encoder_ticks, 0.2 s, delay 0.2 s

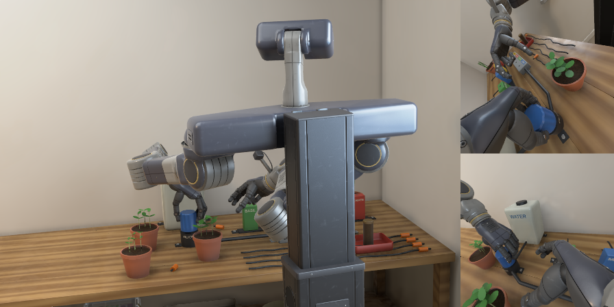R joints -68 54 83 99 -3 -75 -7, 538 35 139, 5 72 -69, 100 -7 0, 87, tips 15 -4 124, 24 98 125, 6 97 125, -10 40 66, -21 39 60. L joints 21 80 -82 31 109 -90 -99, 602 184 93, 3 8 -100, 29 95 8, 48, tips 15 -15 124, 22 -78 126, 4 -78 126, -13 -71 121, -28 -73 109. Torso joints 616. Base. Camera -1425 520 754, 95 -23 -21, -25 -97 -5
1273,2659,2994,3169,2010,1193,1972,87,15,-4,124,24,98,125,6,97,125,-10,40,66,-21,39,60,2292,2957,1120,2395,3294,1023,919,48,15,-15,124,22,-78,126,4,-78,126,-13,-71,121,-28,-73,109,616,0,0,2048

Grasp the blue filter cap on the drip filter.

1273,2660,2994,3169,2010,1192,1972,87,15,-4,124,24,98,125,6,98,125,-10,40,66,-22,39,60,2224,2969,1122,2285,3282,951,781,33,15,-38,120,21,-66,124,4,-69,123,-13,-71,121,-28,-72,109,616,0,0,2048
